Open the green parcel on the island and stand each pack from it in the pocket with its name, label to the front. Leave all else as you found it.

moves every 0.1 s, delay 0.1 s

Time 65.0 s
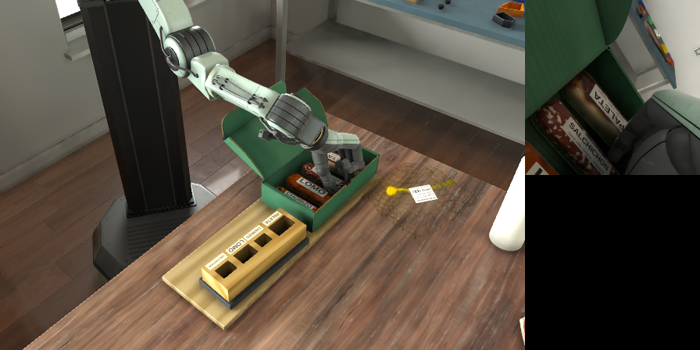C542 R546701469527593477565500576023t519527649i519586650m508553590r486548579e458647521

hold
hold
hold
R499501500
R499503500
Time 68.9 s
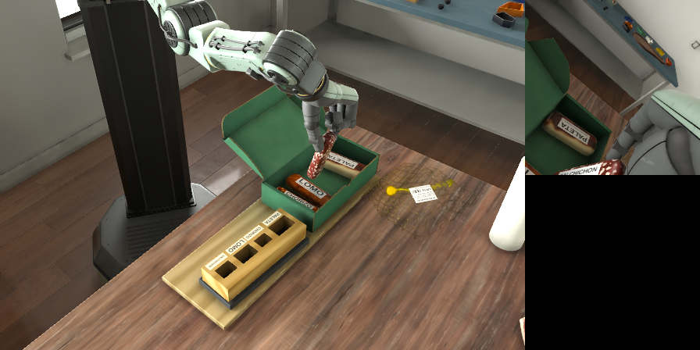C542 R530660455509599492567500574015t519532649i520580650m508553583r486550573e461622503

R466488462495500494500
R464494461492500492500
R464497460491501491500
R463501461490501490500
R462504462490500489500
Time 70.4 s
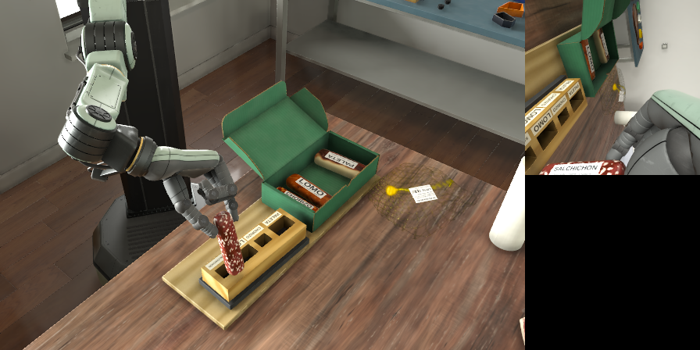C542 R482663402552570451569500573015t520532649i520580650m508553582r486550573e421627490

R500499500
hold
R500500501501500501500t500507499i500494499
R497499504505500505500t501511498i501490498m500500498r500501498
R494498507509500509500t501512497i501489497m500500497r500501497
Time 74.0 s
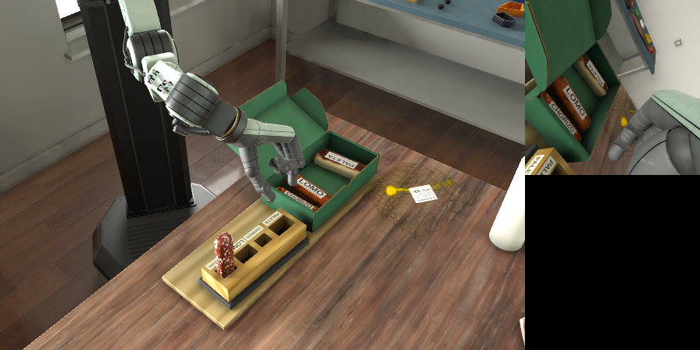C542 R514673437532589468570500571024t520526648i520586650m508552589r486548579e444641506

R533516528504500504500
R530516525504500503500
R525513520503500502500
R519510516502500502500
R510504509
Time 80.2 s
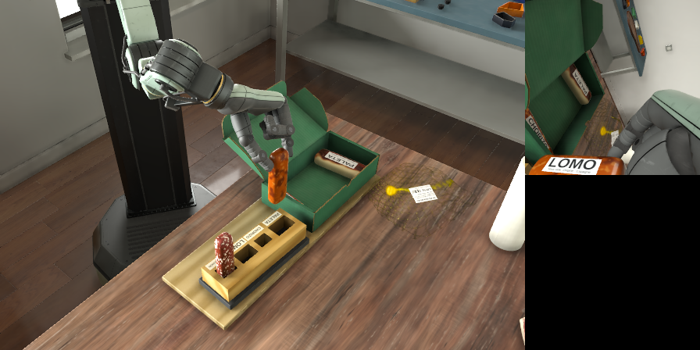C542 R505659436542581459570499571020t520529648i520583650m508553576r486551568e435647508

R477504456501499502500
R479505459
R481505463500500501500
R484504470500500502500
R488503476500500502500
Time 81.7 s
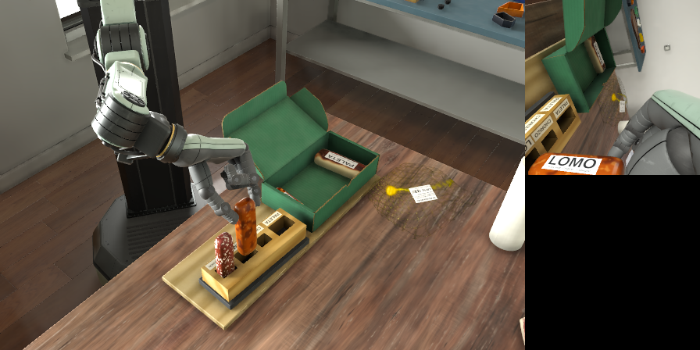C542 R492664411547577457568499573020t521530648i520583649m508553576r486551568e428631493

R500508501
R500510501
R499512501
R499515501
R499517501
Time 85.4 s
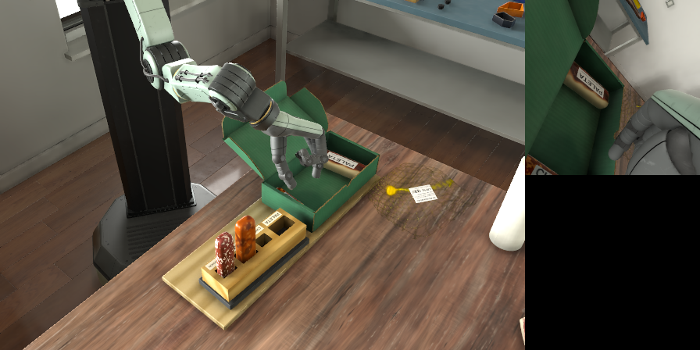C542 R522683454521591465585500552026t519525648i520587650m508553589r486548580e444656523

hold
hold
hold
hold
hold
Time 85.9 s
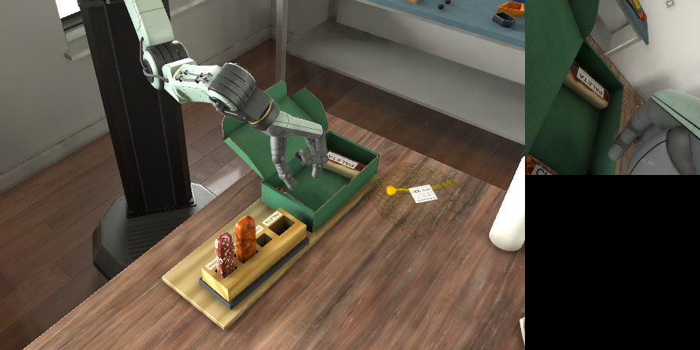C542 R522683454521591465585500552026t519525648i520587650m508553589r486548580e444656522

R505502505t500498500i499502500
R509504510t500495500i499505500
R511506511t500492500i500509500
R511508510t500489500i500510500
R509511509t500489500i500511500
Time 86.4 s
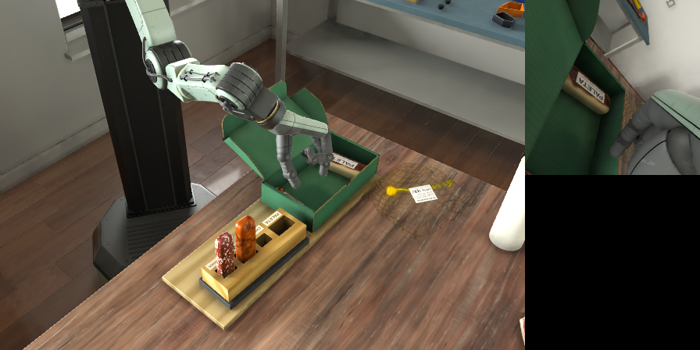C542 R527685458521591465585500552038t519517649i519596650m508553589r486548580e445658525

R506513507t500488500i500511500
R503515504t500489500i500511500
R501516501t500489500i500511500
R500519500t500490500i500509500
R500520500
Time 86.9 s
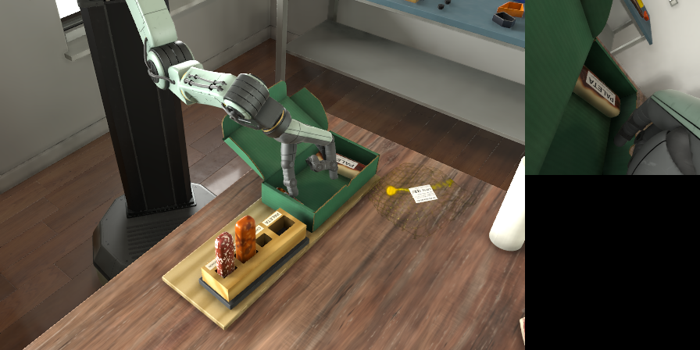C542 R529694460521591465585500552065t519499649i519613650m508553589r486548580e445660528

R500515500
R500509501
R502504503
R505501506
R508501510t501502500
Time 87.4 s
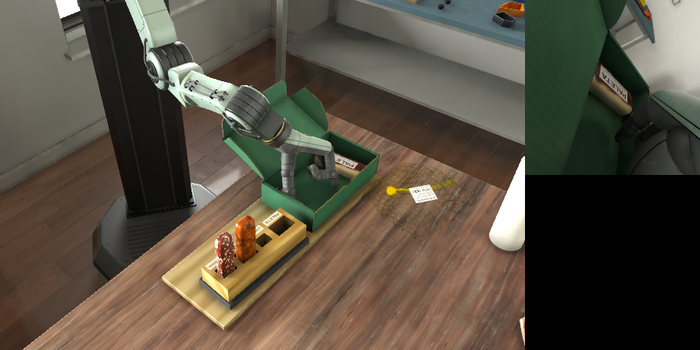C542 R530699461521591465585500552070t518495648i519616650m508553589r486548580e445661529

R511501512
R512500514t502503501
R511500513
R509500510t502503501
R506500507t503504501
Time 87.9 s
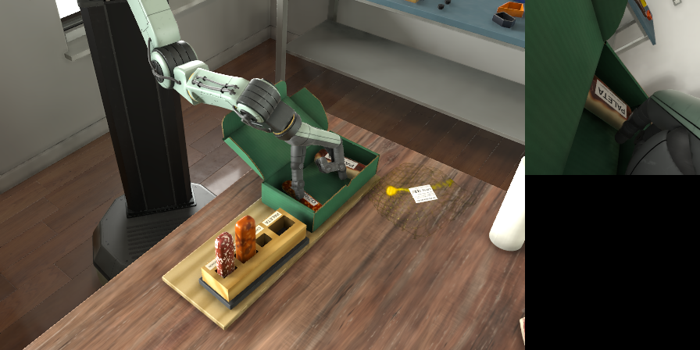C542 R535699467521591465585501552070t518495649i519616650m508553589r486548580e447662533

R501499502
R499497499
R499497498
hold
Rt499499499
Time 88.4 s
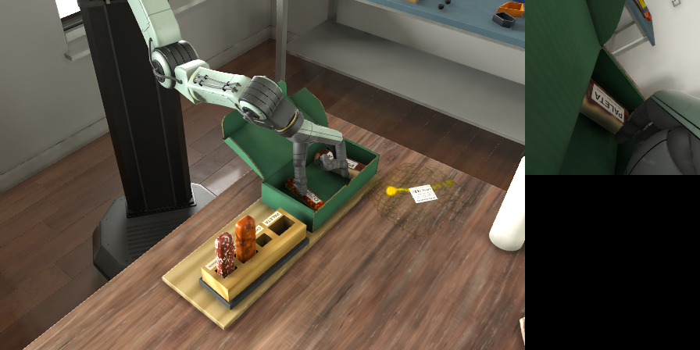C542 R536698468521591465585500552067t521499649i519616650m508553589r486548580e447662533

hold
R499500499i500497500
R494500492501499500500t499503500i500494500
R490499484501498500500t499507500i500491500
R491499479501496501500t499510500i500490500
R496501478502495502500t500511500i500490500
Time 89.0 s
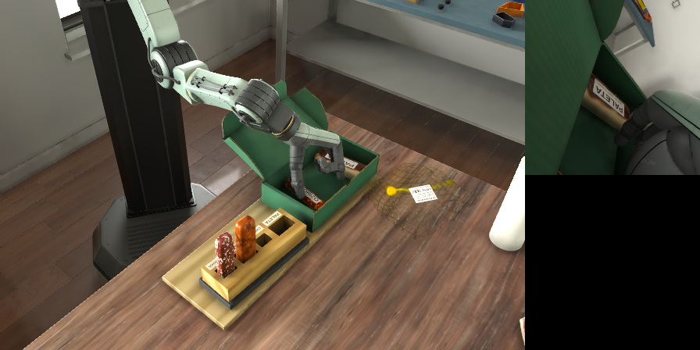C542 R533698463522592467584500554059t519502648i519608650m508553589r486548580e447659528

R500505479502494501500t500512500i500489500
R501509482502494501500t500512500i500489500
R500510486501496501500t500511500i500489500
R500508490500498501500t500510500i500489500
R499505495500499501500t500509500i500495500
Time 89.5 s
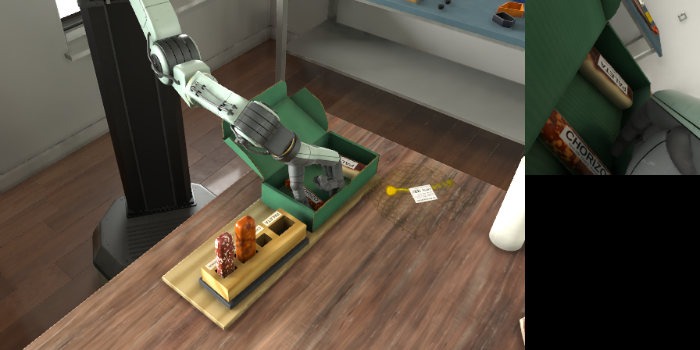C542 R532702454523593472578500562033t519520649i519591650m508553589r486548580e450649518

R499501498t500507500i500495500
Rt500502500
Rt500502500
Rt501502500i501496500m500500499r500500499
Rt500502500i500498500m499500500r500500501
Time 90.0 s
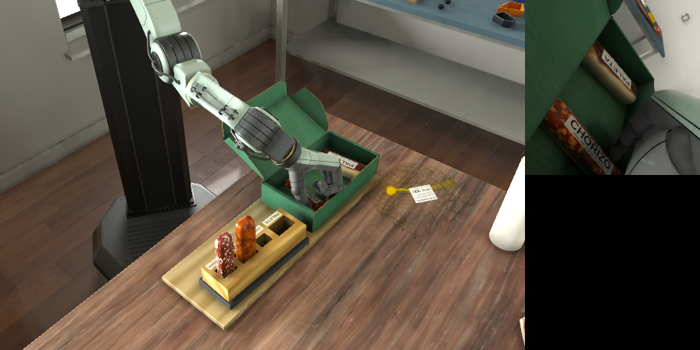C542 R532702453522593472578500562023t519527649i520584650m508553589r486548580e451648517

Rt500504500i500495500r500500501
Rt500507500i501493500m500500501r500500501
Rt500510500i501490500
Rt500509500i501495500
Rt500500499i500498500
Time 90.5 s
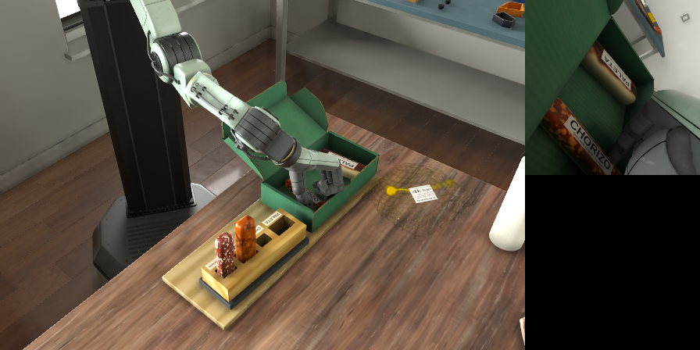C542 R532702453522593472578500562012t519534649i521577651m508553590r486548580e451649517

Rt501503498i501495498m500500497r500500497
Rt501502499m500499496r500500496
Rt501505500i501494499
R500500500m500500496r500500497
Rt500506499r500501497
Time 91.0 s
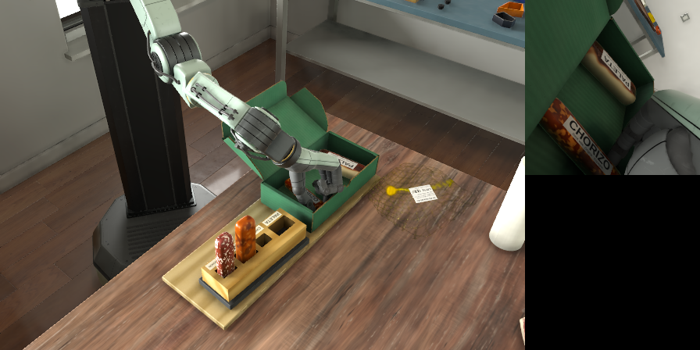C542 R532702453522593472578500562012t520533649i521576650m508552586r486548576e451649517

hold
R500500500
R500495500
R499488501
R498477502
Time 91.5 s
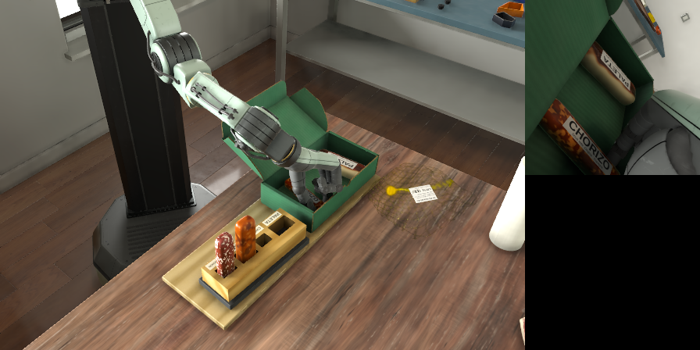C542 R532701453522593472578500562012t520534649i521577651m508553584r486549574e450649517

R497469504500500499500
R495466509
R491467514500499500500
R484464519
R478460520500498500500
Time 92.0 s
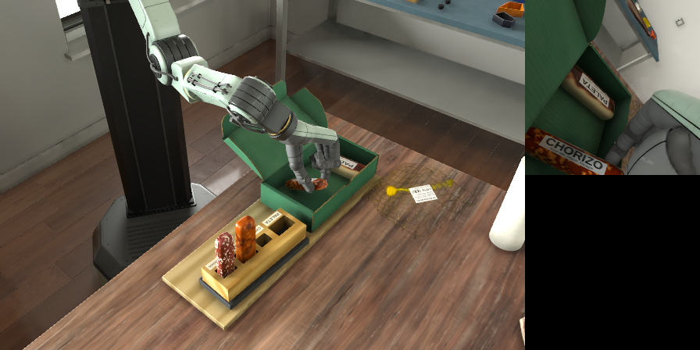C542 R529684458523593471578500563012t520534649i521577651m508553584r486549574e448653520

R476458510499498499500m500500498r500500499
R478459497499498499500i500494498
R481465483500497500500
R482473472500496500500r500501499
R481482464499496499500
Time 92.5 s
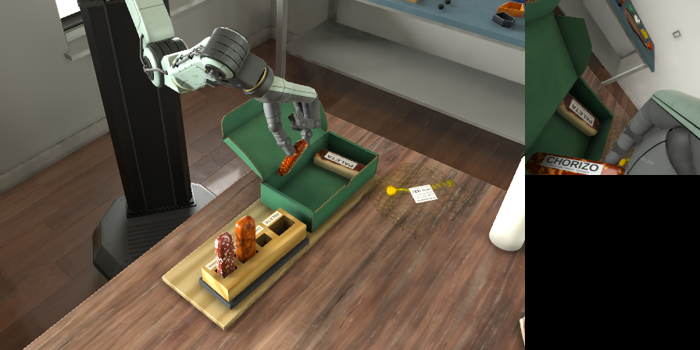C542 R517663457526592470575500566012t520534649i521576650m508553582r486549573e445649514

R479489460499497499500
R478495457499498499500
R479499455499497499500
R481503456498497499500
R483505459498498499500
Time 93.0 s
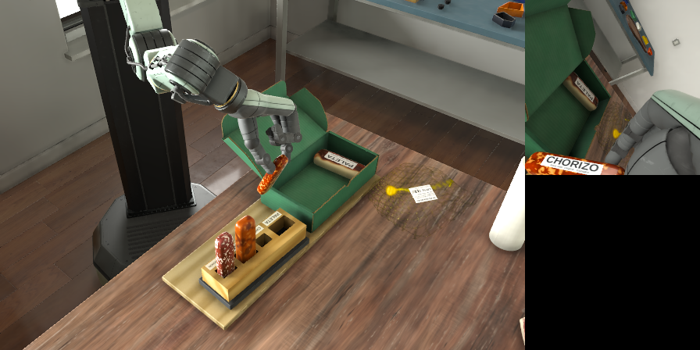C542 R506660434530591471570500571012t519534649i521576650m508553582r486550572e440634499

R486506466499499499500
R489504473499499499500
R494502485
hold
hold
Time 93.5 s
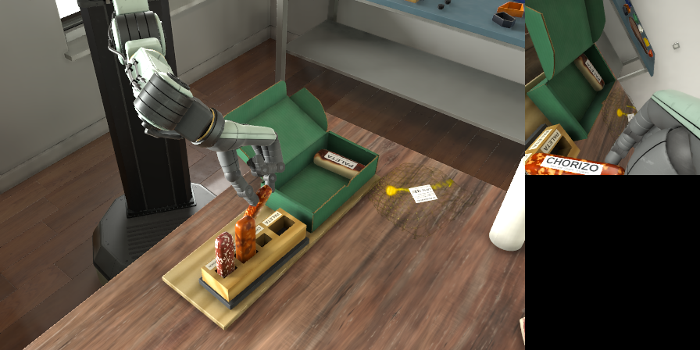C542 R500662420532590471569499573012t519533649i521576650m508553582r486550572e437624492

R501500501
R500500500498500499500t501508498i501493498
R500501500494500494500t501512497i501490497m500500498r500500498
R499502501490501488500i502489497m500500497r500501497
R499503502488501486500m500500496r500501497
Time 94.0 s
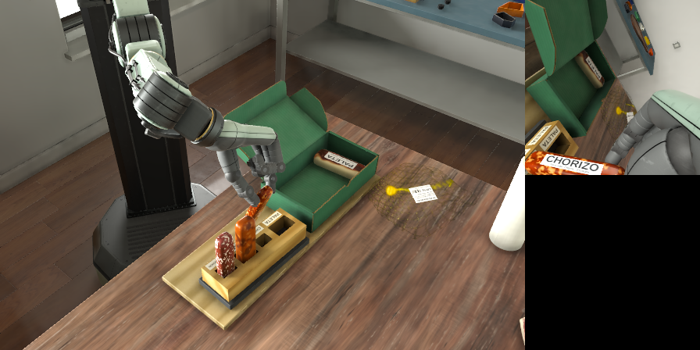C542 R501662420537586465569500572011t520534649i521576650m508553581r486550571e435632496

R499503502488500487500r500501498
R500503501489500488500m500501497r500501498
R500503501490500489500
R500502500492500491500
R499502500494501493500
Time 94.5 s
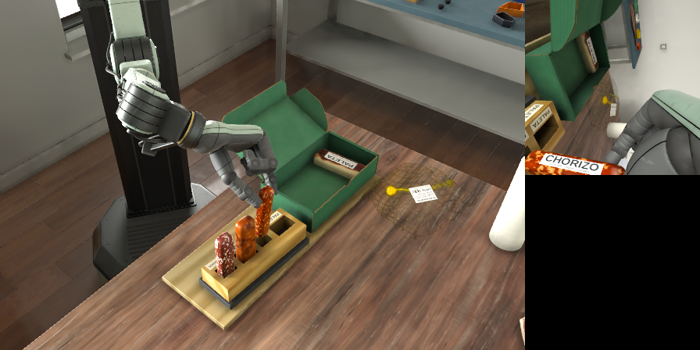C542 R501663420554566449569499572012t520534649i521576650m508554576r486552568e429646505

R500500500496500496500
R500501501499500498500
hold
R500500500
hold
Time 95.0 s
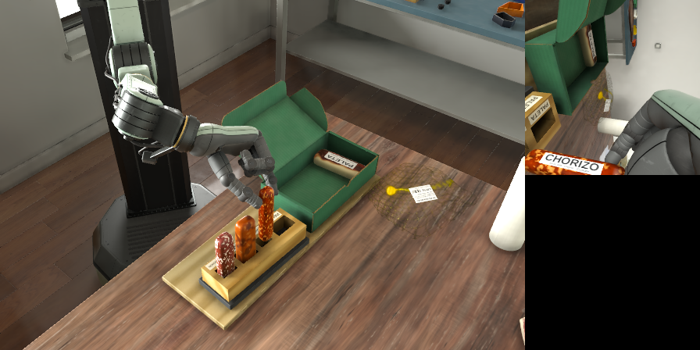C542 R501663420557561446570498572012t520534649i521576650m508554576r486552567e428648507

hold
R497499502500499499500
R495500503500499498500
R496503502
R498506501
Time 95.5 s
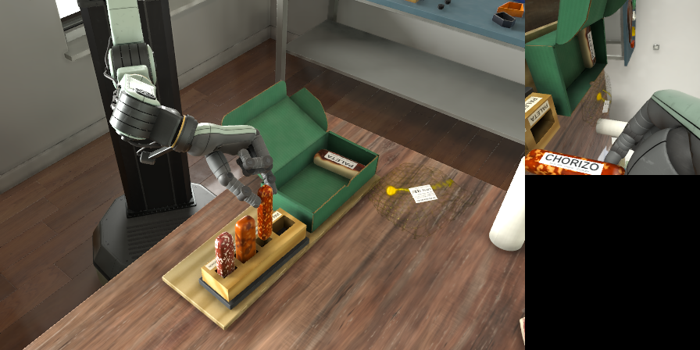C542 R500663421559560446569497572012t520534649i521576650m508554576r486552567e427649507

R499508500
R500509500
R500510500
R500511501
R500515501
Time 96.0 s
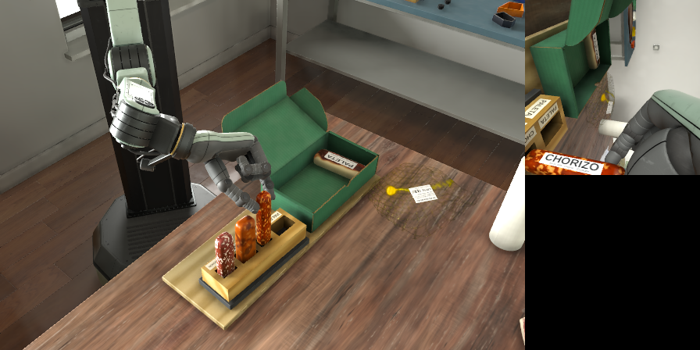C542 R500668421559560446569497572012t520534649i521576650m508554576r486552567e426651508

R500518500
R500514500
R500509500
hold
hold
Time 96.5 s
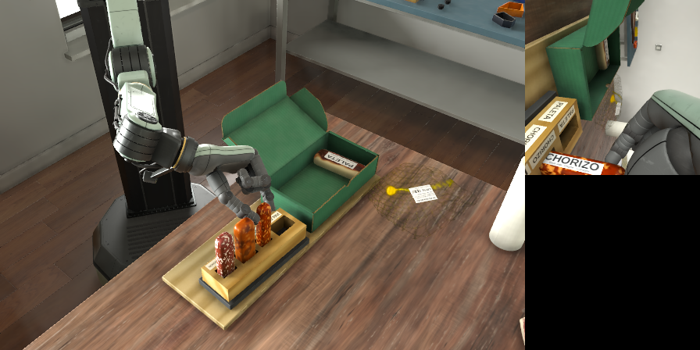C542 R500675421559560446569497572011t520534649i521576650m508554576r486552567e426652509

hold
Rt501506499i501494499
R500498502t501500500i500499500
R499496503t500499500i500501500
R497492503
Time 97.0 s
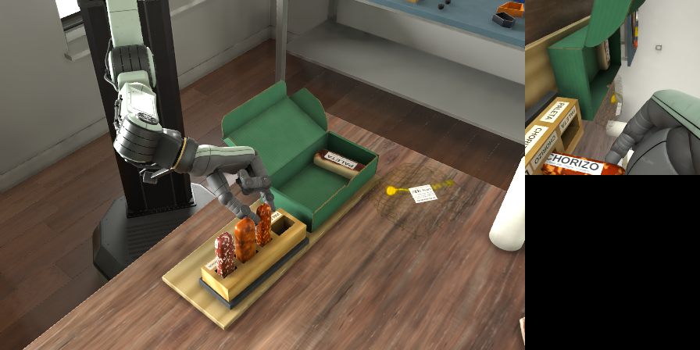C542 R500675421559560446569497572013t520533649i521577651m508554576r486552567e426652510

R494484505t500499500i500501500
R492477509
R497477515502499502500t499496500i499503500
R504482522504497505500t499498500i499504500m500499506r500498505
R513489527506495508500m500498509r500497508
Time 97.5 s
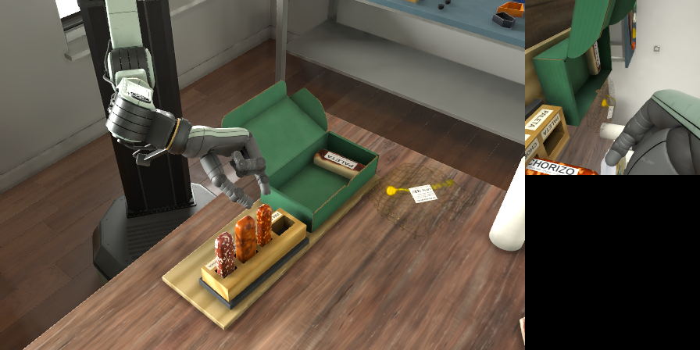C542 R498665427558562448568497573017t520531649i521580650m508554576r486552568e426653511

R519495530508495510500m500499510r500497508
R524500532509494511500m499500507r500499506
R527504534510493512500m499501504r500500504
R529508536510492514500m500500503r500500503
R532510536510492515500m500500502
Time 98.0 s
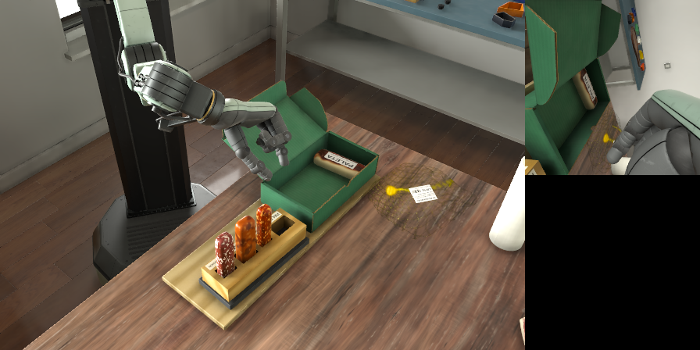C542 R509665445548580465560498580018t519530649i520583651m508552588r486549578e438650511

R533512536510493515500
R534514536509493515500
R533514534508493514500
R532514531508493514500
R529514529507494513500
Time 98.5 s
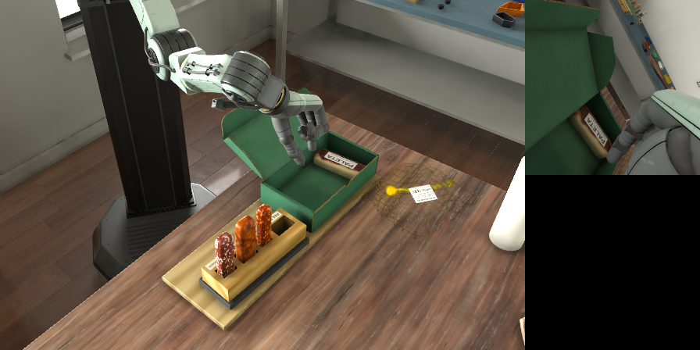C542 R526673465527595485549500587018t519530649i520583651m508552589r486549579e456640512

R526513526505495511500
R521510521504496509500
R516507516503496507500
R508504509502498504500
hold
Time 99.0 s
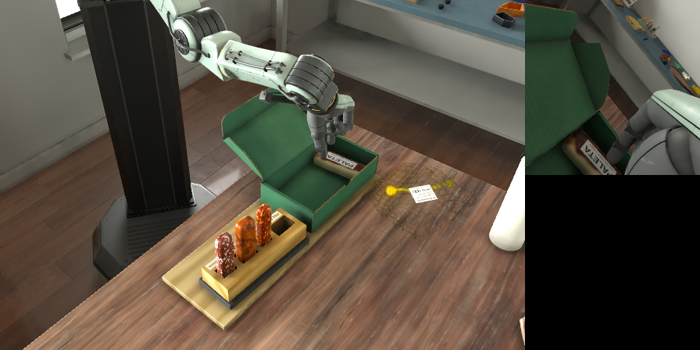C542 R538679477510599495541500591018t519530649i520583651m508552589r486549579e468630513

hold
hold
R502504501t500499500
R504507503t500496500i499503500
R504508504t500492500i499507500
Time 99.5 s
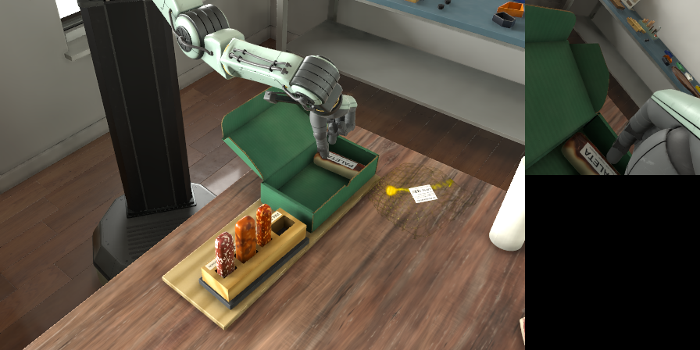C542 R538681478509599496541500591018t519530649i520583651m508552589r486549579e468630514

R504509504t500490500i499510500
R504510505t500489500i500511499
R503510505t500489500i500511499
R503510504t500489500i500511500
R504511504t500489500i500511500
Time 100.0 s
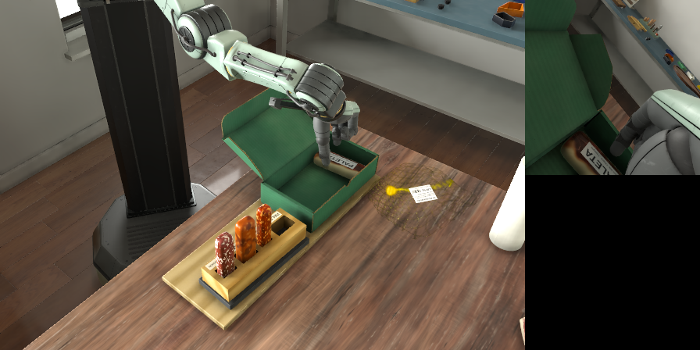C542 R540686480509599496541500591041t519515649i519598650m508552589r486549579e469631515

R504512504t500488500i500511500
R503512504t500488500i500511500
R502516503t500490500i500509500
R501519501
R500515500
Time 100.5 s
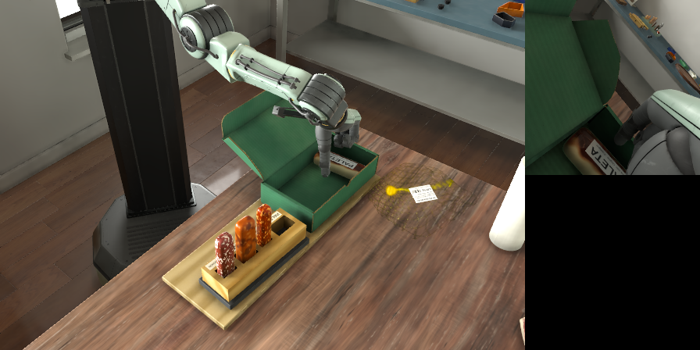C542 R542694482509599496541500591067t519497649i519615650m508552589r486549579e469631516

R500509499
R498504497
R496501495
R495499493
R495499492
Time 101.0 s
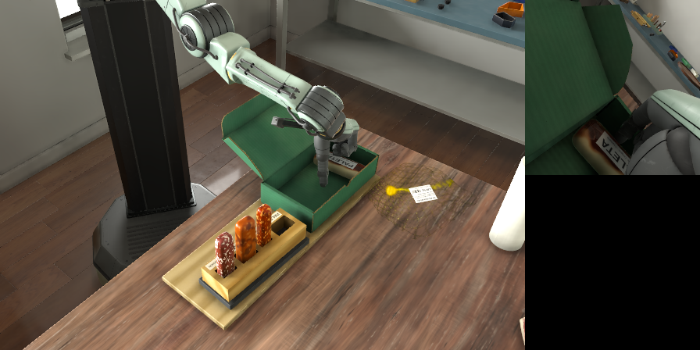C542 R541697480509599496541500591069t519496649i519617650m508552589r486549579e469630514

R496500493i500498500
R497499495
R499495499
R500492502
R501494502
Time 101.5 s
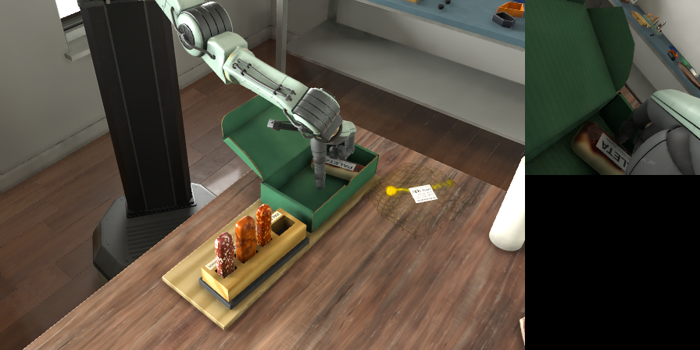C542 R540696478509599496541500591069t519496649i519615650m508552589r486549579e468630514

hold
hold
hold
R500502509501500501500i500498500
R500504517503501502500t500504500i500494500
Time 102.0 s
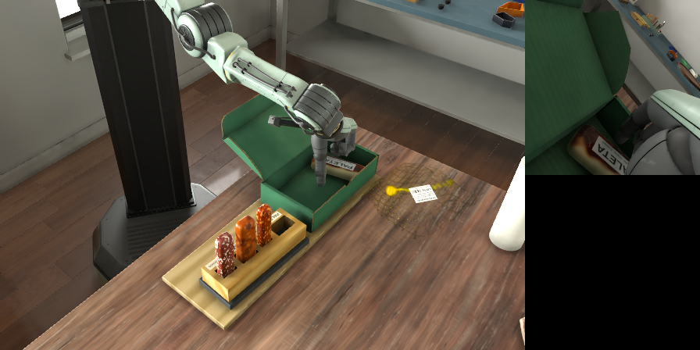C542 R540695479509599496542500591068t519496649i519615650m508552589r486549579e468631515

R496507519505501503500t500507500i500491500
R492508517506501504500t500510500i500490500
R492509514506501503500t500510499i500489500
R494510510505501502500t500510499i500489500
R497509505t500509500i500489500
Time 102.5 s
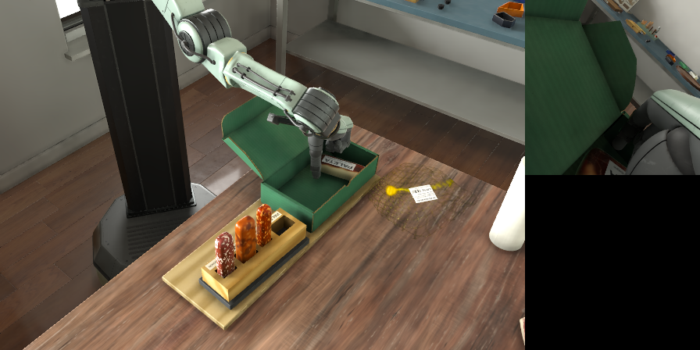C542 R537699488504600505543494590049t519508649i520601650m508552589r486549579e467636517

R499507502t500510500i500495500
R500504500t500500501i500499500
Rt500504500i500495500m500500499
Rt500499500i500499500m500501500
Rt500504500i500498500
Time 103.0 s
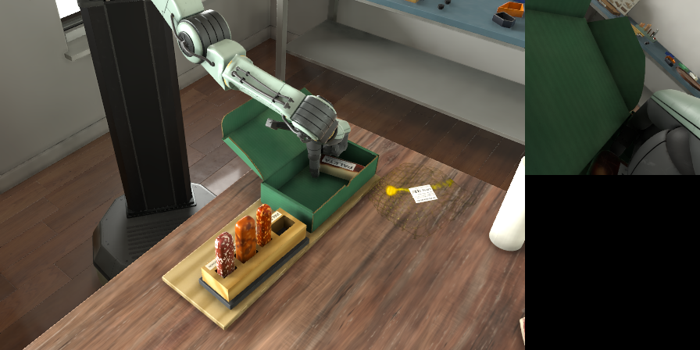C542 R536702489503600506544493590036t519516649i520591650m508552589r486549579e467635517

Rt500506500i500499500m500500501
Rt500509500i500494500
Rt500511500i500491500
Rt500504500i500495500
Rt500501499i500498499
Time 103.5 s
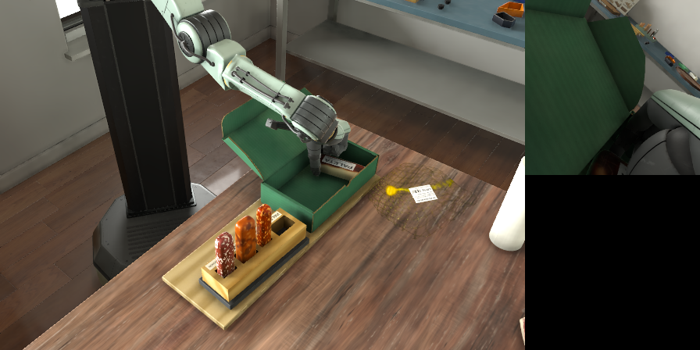C542 R536702489503600506544493590026t519525649i519588650m508552590r486549579e467635517

Rt501504499i501494499m500500498r500500499
Rt501509498i501491498m500499496r500500496
Rt501510498i501490498
Rt501511498m500500496r500500496
Rm500500496r500500497
Rm500500496r500500497
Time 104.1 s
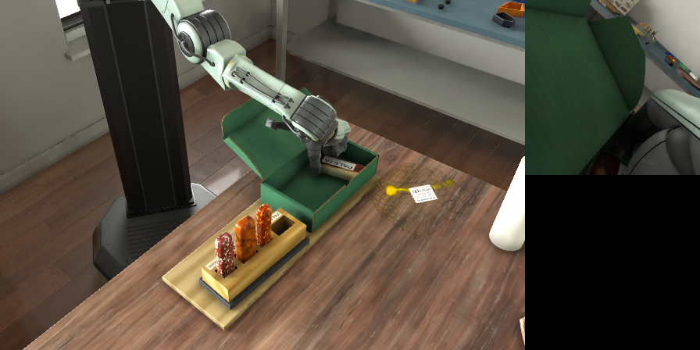C542 R536702489503600506544493590025t519525648i520587650m508552585r486549575e467635517

Ri501490499m500500496r500501497
hold
R500498500m500500496r500501497
R500494500
R501488500m500501497r500501497
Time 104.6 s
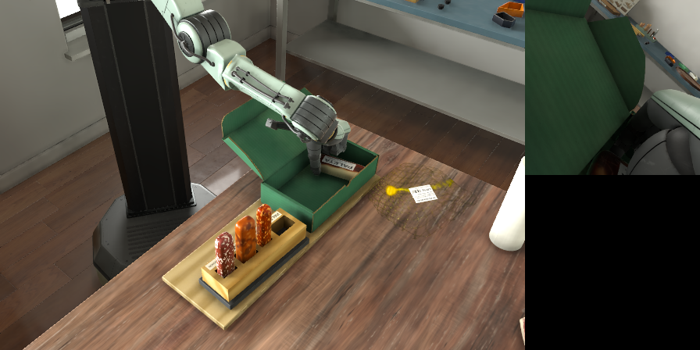C542 R536701489503600506544493590025t519525648i519587650m508552579r486550570e467636517

R502478499500500501500
R505467498
R514458497499503499500m500501499r500501499
R521452495498507498500
R521451493498511500500
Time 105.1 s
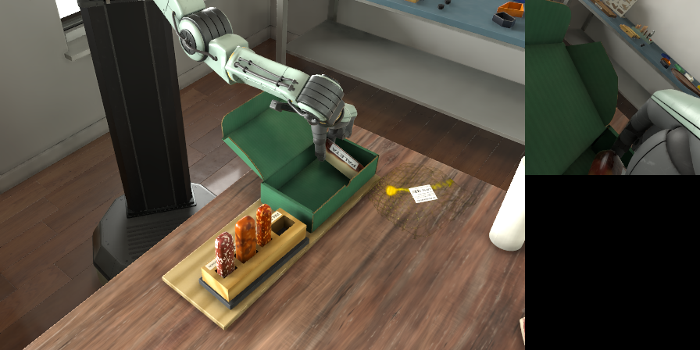C542 R541685488504600505547494588026t520525648i519587650m508553576r486551568e470632517

R518452491499515503500
R512458490501519504500
R506464489502522504500
R500472487502524504500
R496477485503526504500
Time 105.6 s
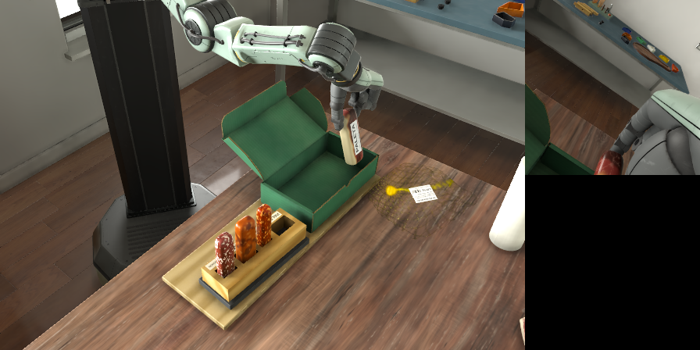C542 R548662482499600505574498568026t520525648i519587650m508554576r486552567e471628514

R492482484503528503500t500510499
R490487483503529502500
R488491482503530502500
R486494482502531502500
R485496481502532501500
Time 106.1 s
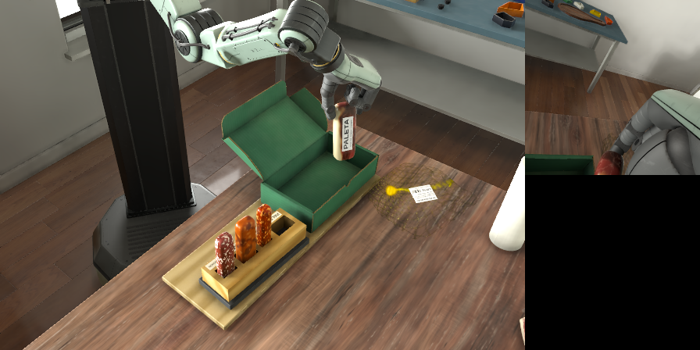C542 R543654473498599512598500519026t520525649i519587650m508554576r486552567e463636515

R484498481502532500500
R483500480502531500500
R482501479502531500500
R482502480502532499500
R482503480501532499500
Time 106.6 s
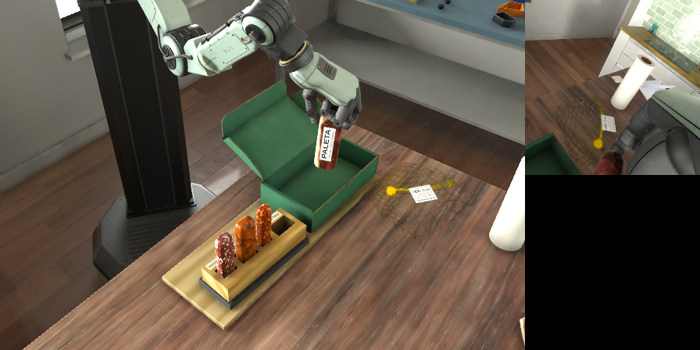C542 R534654462507599515591500459026t519525649i519587650m508554576r486552567e455647519

R482504480501531500500
R483504480501531499500
R483505480501532499500
R484505480500532499500
R484505481500532499500
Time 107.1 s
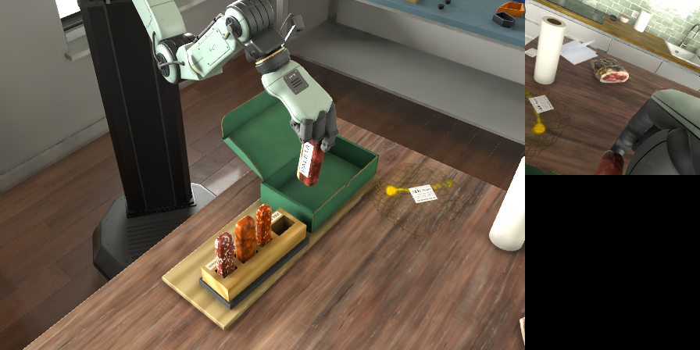C542 R524657451518598511552500414026t519525649i519587650m508554576r486552567e452653524

R485505482500532499500
R486505483500532499500
R487505483500532500500
R488505483500532500500
R489504485500531499500
